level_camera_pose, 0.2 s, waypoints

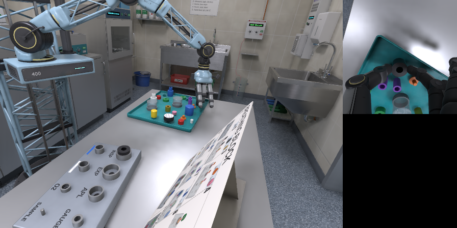R 193 401 1045, 1 100 -6, 15 -6 -99, 33, tips 0 -30 175, 30 115 165, 0 26 177, -30 113 167. Base. Camera 439, 3 43 90, 100 -6 0
R548600511501600494515494401033t500500500i500500500m500500500r500500500 B500500500

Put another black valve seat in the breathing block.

R548600511501600494515494401019t500513496i500492505m500480493r500496503
